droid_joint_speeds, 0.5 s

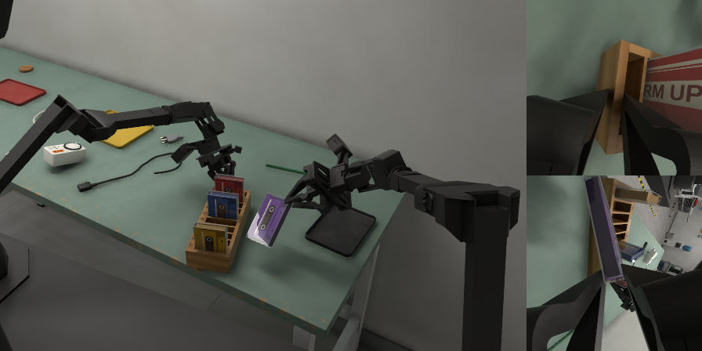R joints 31 26 93 67 55 -41, 427 -72 949, -9 83 -56, -52 44 73, 16. L joints 25 55 48 34 81 121, 523 126 850, -26 -48 -84, -93 -11 36, 13. Camera -352 -336 1603, 75 32 -58, 40 -92 2

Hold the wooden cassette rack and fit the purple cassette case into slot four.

[-0.04, 0.14, -0.19, 0.22, 0.13, -1.12, 0.91, 0.00, 0.00, 0.00, 0.00, 0.00, 0.00, 0.96]
